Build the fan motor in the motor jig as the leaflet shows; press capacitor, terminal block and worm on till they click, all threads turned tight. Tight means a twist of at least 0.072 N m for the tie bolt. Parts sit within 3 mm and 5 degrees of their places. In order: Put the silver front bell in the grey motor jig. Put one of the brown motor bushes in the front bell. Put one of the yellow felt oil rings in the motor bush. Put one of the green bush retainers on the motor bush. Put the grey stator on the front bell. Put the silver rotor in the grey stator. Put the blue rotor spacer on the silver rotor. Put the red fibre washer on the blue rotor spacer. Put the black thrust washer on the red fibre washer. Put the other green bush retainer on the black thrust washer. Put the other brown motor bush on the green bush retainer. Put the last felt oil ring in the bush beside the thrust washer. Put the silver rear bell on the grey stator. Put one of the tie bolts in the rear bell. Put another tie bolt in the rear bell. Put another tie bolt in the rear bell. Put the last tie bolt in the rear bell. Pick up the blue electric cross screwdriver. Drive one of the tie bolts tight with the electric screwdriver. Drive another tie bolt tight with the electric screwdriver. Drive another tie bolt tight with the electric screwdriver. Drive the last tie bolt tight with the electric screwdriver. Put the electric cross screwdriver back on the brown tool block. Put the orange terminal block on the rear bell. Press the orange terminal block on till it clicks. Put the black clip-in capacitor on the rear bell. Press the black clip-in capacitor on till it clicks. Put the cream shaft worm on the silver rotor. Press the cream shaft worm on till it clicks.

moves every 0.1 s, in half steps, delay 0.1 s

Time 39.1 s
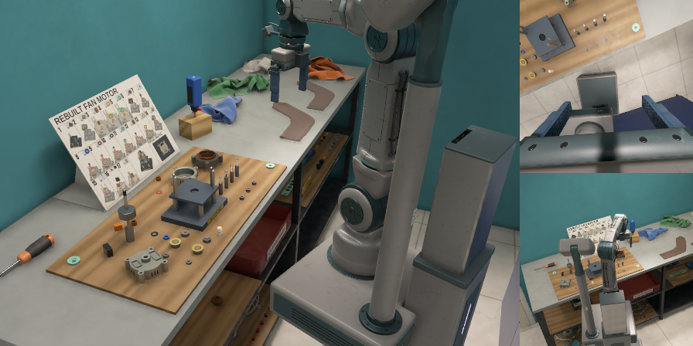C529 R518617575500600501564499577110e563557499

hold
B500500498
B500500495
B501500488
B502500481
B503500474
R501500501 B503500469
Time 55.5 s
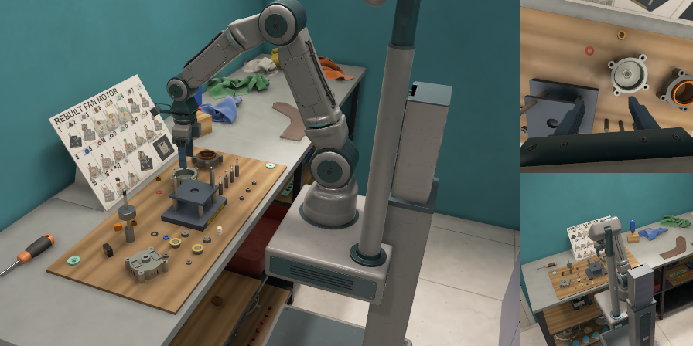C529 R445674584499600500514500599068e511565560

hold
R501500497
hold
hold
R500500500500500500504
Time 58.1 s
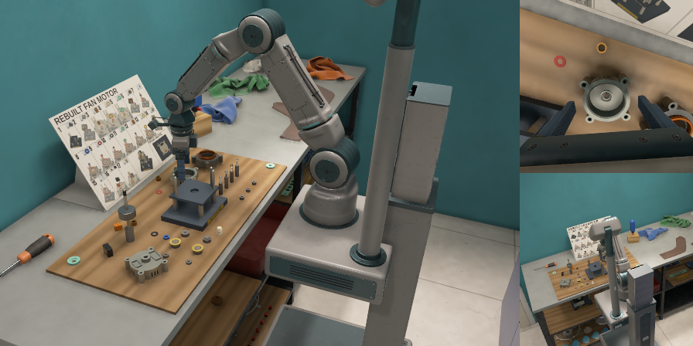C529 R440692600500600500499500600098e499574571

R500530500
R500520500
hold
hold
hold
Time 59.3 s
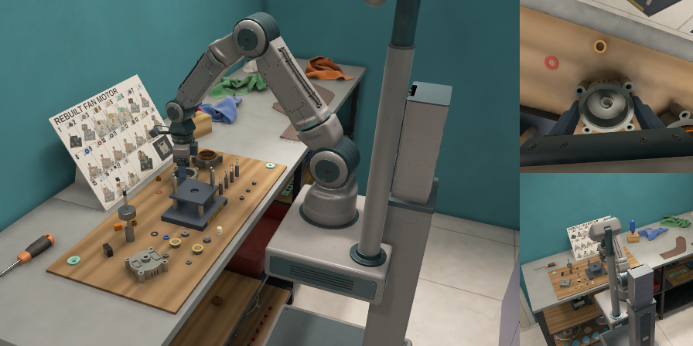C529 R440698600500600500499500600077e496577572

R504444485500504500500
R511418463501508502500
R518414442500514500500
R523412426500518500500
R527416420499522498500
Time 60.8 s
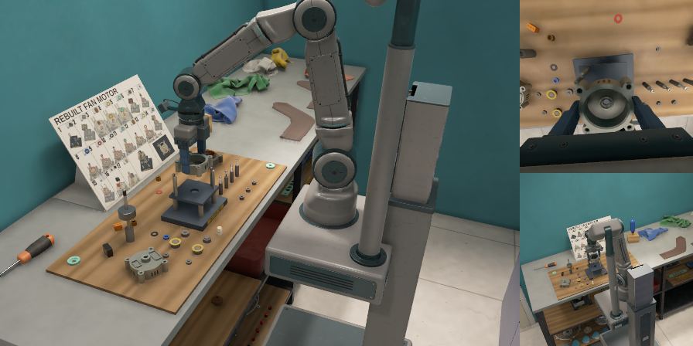C529 R454663557500600500537500593077e529559549

hold
R501508497
R499516494
R499522494
R499522498
R500528500
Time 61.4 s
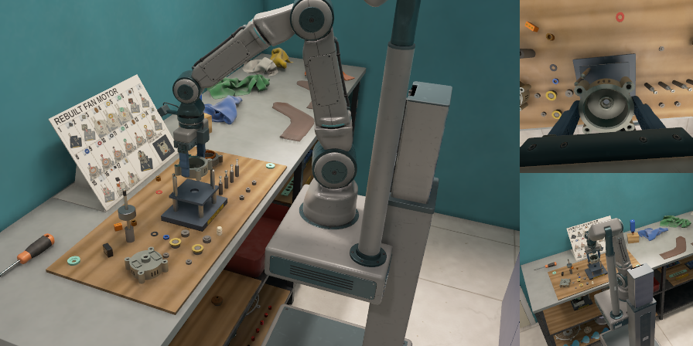C529 R454666557500600500536500593077e527559550

R500534500
R500538500
R500538500
R501538502
R501536502
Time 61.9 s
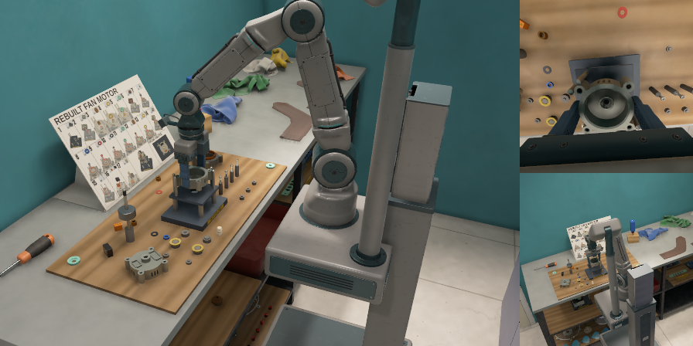C529 R454674557500600500536500593077e522561550

R500528500
R500520500
R500510500
hold
hold
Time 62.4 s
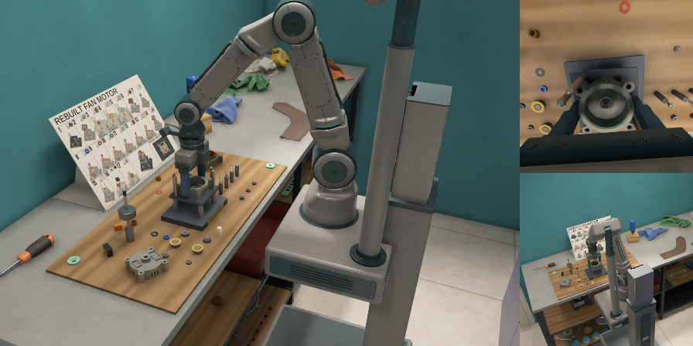C529 R454680557500600500536500593077e518562551

R502504499502500499514
hold
hold
R501500502500500500500
R501488502
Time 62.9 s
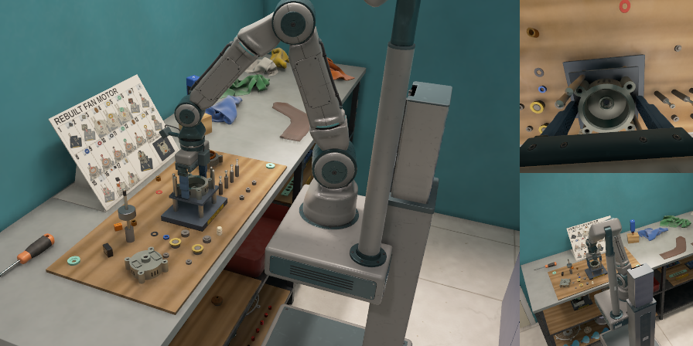C529 R454681556500600500536500593091e517562551

R500470500
R492446497
R483426493500504500500
R463426485500508500480
R445444476500514500500
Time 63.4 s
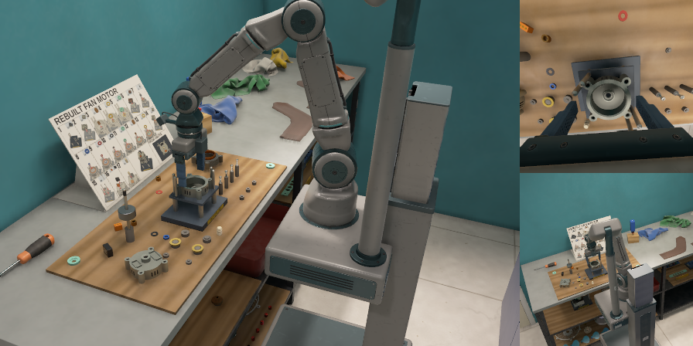C529 R452669556500600500538500592089e523560550

R426472468500518500477
R412490463499522498500
R403506459500524500479
R401522458500526500500
R409544461500524500500
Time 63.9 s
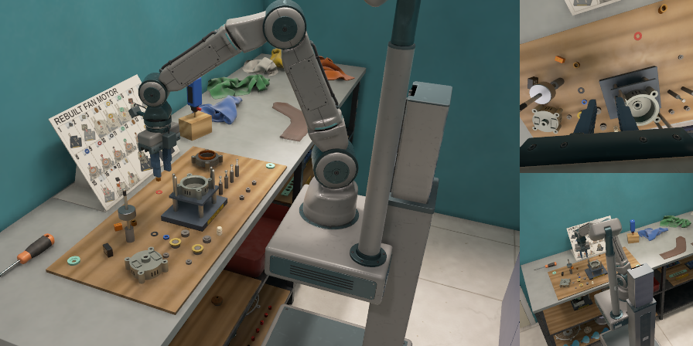C529 R432665547500600500554500584030e512564548

R421566468500520500500
R439586477501514502500
R458600483499510503500
R474598488499506503500
R483582493501504502500
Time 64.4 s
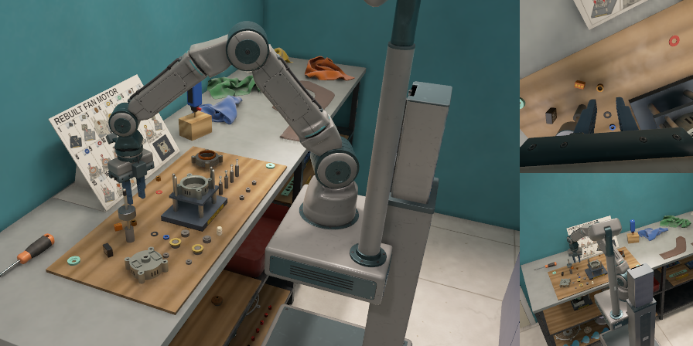C529 R416684540500600500565500576030e491576544

R491554496501502502500
R497524499
hold
hold
R500500500
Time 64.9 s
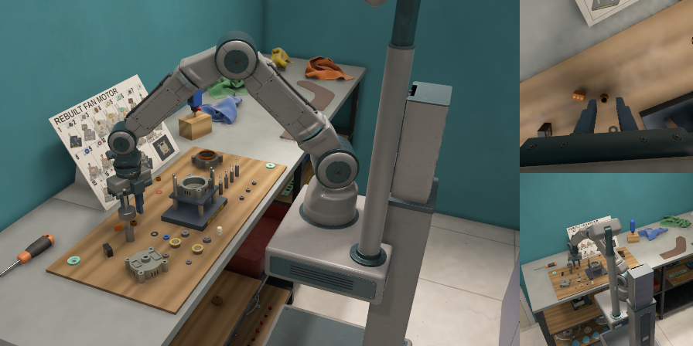C529 R414693539500600500566500575030e484582543

R500502500
R498514496
R497528495
R497530495
R499520498500502500500
R500510500
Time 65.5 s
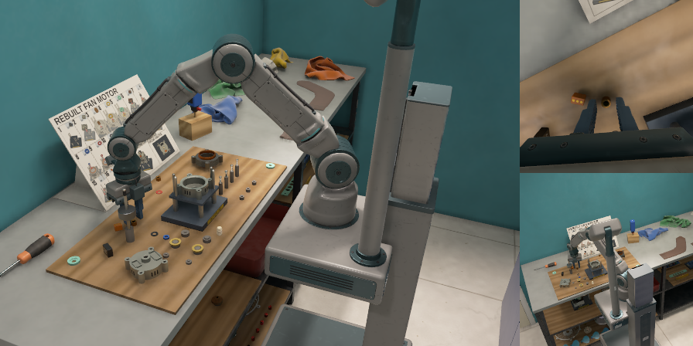C529 R413697538500600500566500575030e482584543

hold
hold
R500498500500500500482
hold
hold
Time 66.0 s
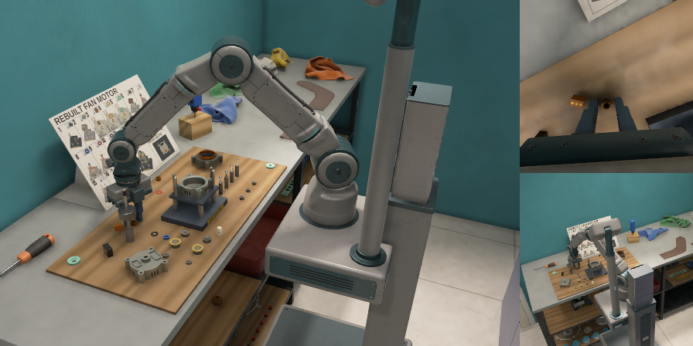C529 R413699538500600500567500575014e481584543

R500500500500500500496
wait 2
R506472504500498500500
R514444506500496500500
R532420515500492500500
R549416522500488500500
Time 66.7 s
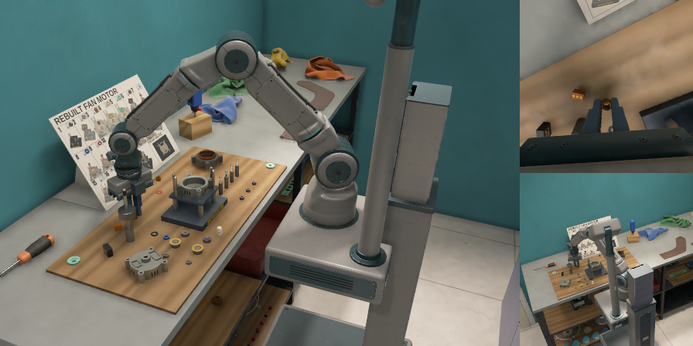C529 R415691539499600500565500576014e485581543

R561412528500484500500
R565410528499484498500
R566410530499484498500
R566414530499484498500
R572436531499482498500
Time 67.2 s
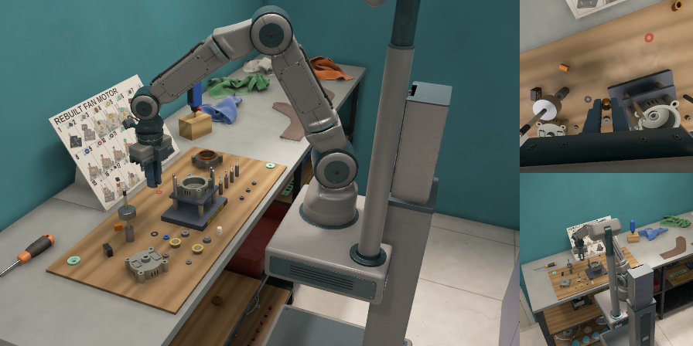C529 R432667547499600500553500584014e509565548

R574464532499482498500
R576498536500480500500
R575518534500482500500
R563534529502484499500
R547536523502488499500
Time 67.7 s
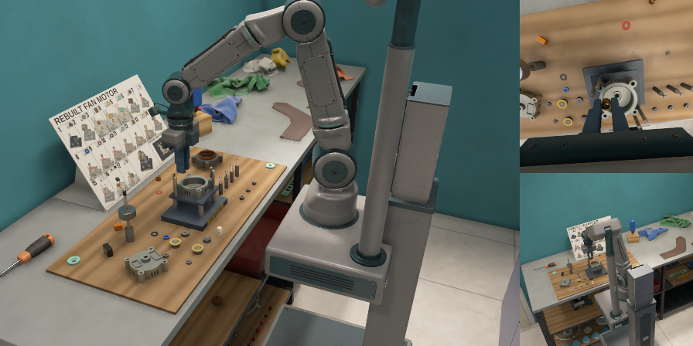C529 R449666554499600500541501591014e522560549

R527526513
hold
hold
hold
hold
R500514500
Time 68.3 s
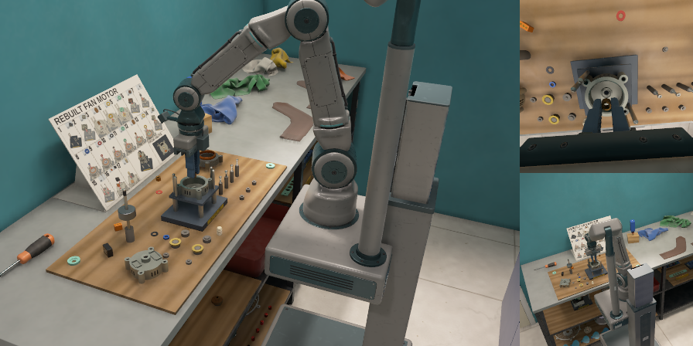C529 R454670557500600500537500593014e525560550

R500530500
R500540500
R502538499
R502530499
R500522500
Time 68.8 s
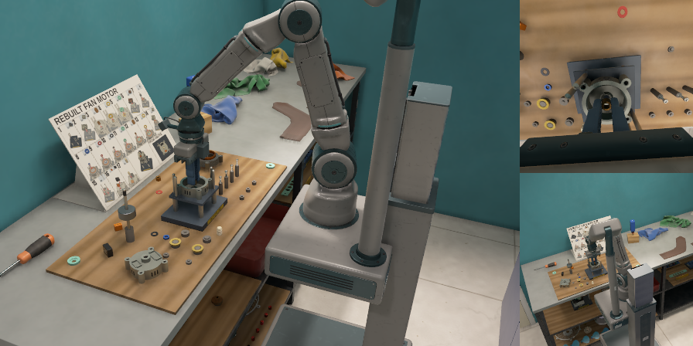C529 R454676557500600500537500593014e520561550

R500516500
R500512500
hold
hold
R501502502499500498510
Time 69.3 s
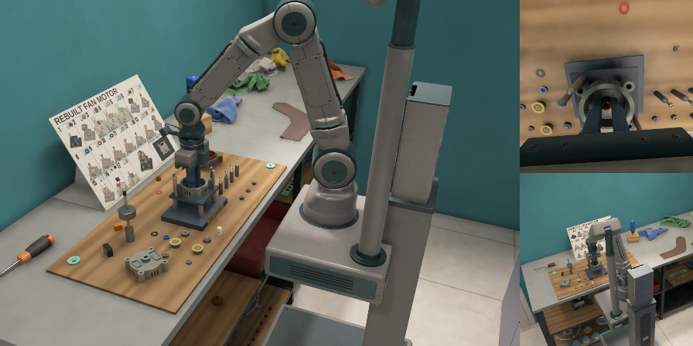C529 R454680557500600500537500593014e518562551

R501502502499500498509
R500502500
hold
R500498500
R500484500
R501466497
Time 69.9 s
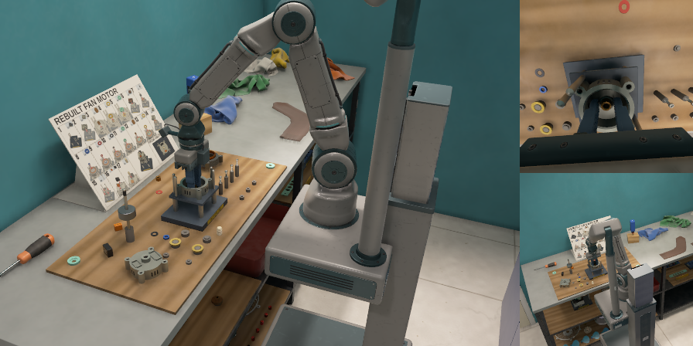C529 R454680557500600500537500593023e517562551

R503454487
R504456471500500500507
R508472440
R513490411500498500512
R519508394
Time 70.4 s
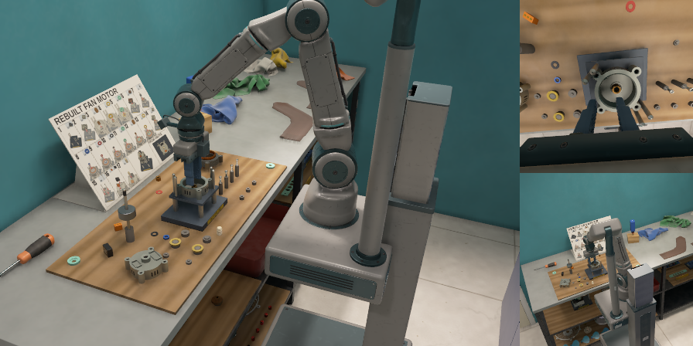C529 R455671548500600500537500593037e524560549

R519520394500500500507
R516542403
R513560411
R513572415
R512572420
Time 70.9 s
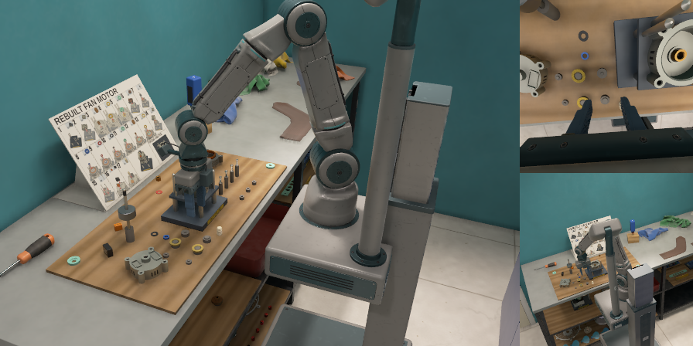C529 R459683522500600500537500593044e518562542

R512562434
R509546451
R506524472
hold
hold
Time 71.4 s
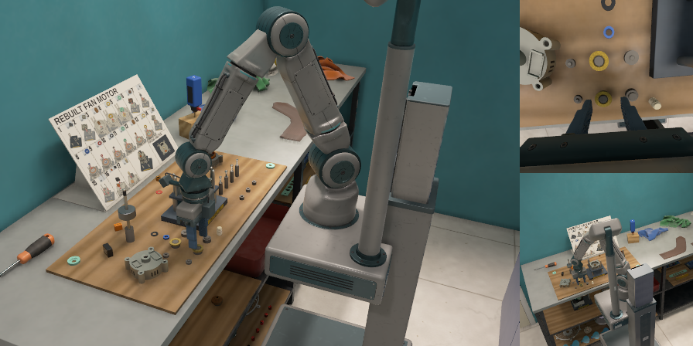C529 R461693511500600500537500593044e510565536

hold
hold
R497514495500500500494
R496526491
R495528494
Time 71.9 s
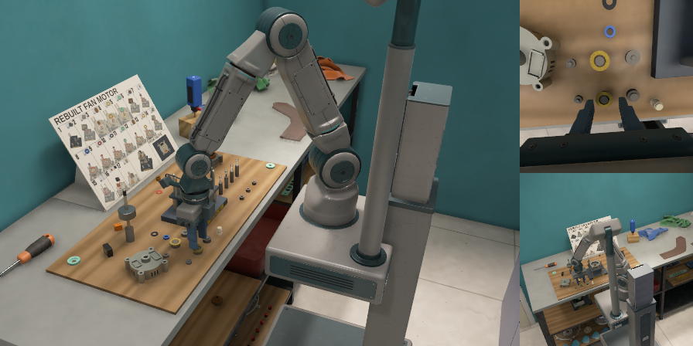C529 R461695510500600500537500593038e508567535

R497518499
hold
hold
hold
R500500500500500500488
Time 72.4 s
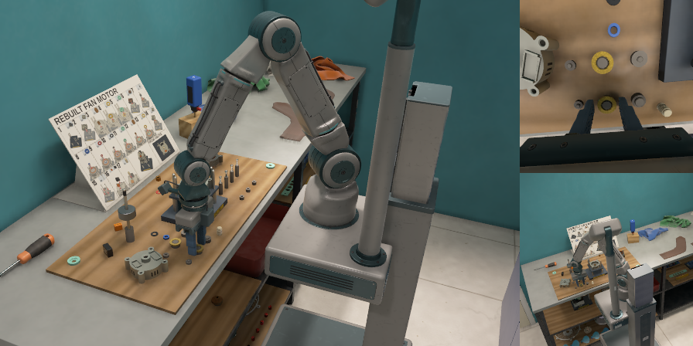C529 R460697510500600500537500593038e506568534

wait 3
R500500500500500500495
hold
hold
R499476507
R498452519
R494436541
